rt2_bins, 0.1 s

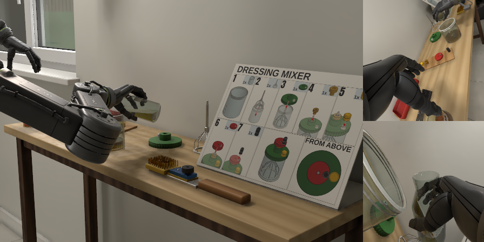R 593 -116 126, 75 -13 -65, 64 41 65, 35, tips 13 7 104, 26 51 104, 4 59 106, -10 62 102, -23 60 92. L 447 320 212, 6 -7 -100, -71 70 -9, 77, tips 13 5 104, 18 -84 106, 3 -84 105, -11 -84 102, -23 -81 89. Base. Camera -256 -1255 394, 65 73 -21, 74 -67 1

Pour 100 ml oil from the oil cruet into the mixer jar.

0 128 128 128 128 128 128 192 128 128 128 128 128 128 128 128 128 128 128 128 128 128 128 128 128 128 128 128 128 11 128 128 128 128 128 128 128 128 128 128 128 128 128 128 128 128 128 128
